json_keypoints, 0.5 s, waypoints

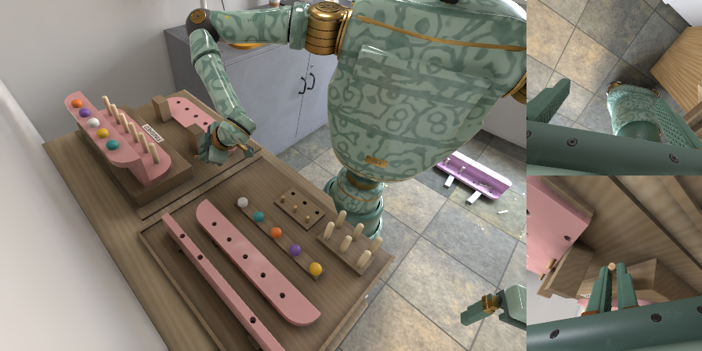R 311 -479 62, -6 -63 -77, 82 41 -40, 9. L 498 278 111, 0 0 -100, 0 -100 0, 110. Base. Camera 797 -83 638, -63 -25 -74, -42 91 5
{"right": {"points": [318.8, -403.1, 154.4, 299.7, -484.8, 67.4, 323.0, -473.1, 55.9]}, "left": {"points": [497.9, 278.0, 231.2, 497.8, 213.0, 111.2, 497.7, 343.0, 111.2]}, "base": [0.0, 0.0, 0.000]}

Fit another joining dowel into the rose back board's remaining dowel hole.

{"right": {"points": [317.3, -405.2, 167.8, 299.1, -483.0, 77.7, 310.2, -470.3, 66.8]}, "left": {"points": [498.1, 278.2, 231.1, 498.0, 213.2, 111.1, 497.9, 343.2, 111.1]}}
